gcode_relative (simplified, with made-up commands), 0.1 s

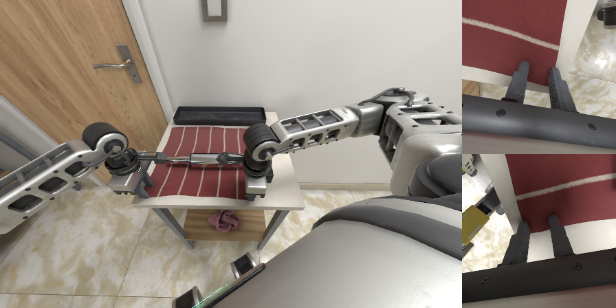R 283 -197 14, 0 0 -100, 87 -50 0, 28. L 439 82 14, 0 0 -100, -86 50 0, 28. Base. Head -28 48. Camera 109 -37 441, 59 -31 -74, -47 -88 0

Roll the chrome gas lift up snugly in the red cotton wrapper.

T1 G91 G1 X-1.7 Y0.9 Z-0.4 A0.0 B0.0 C0.0 S17.8
T2 G91 G1 X-2.0 Y1.0 Z0.2 A0.0 B0.0 C0.0 S11.2
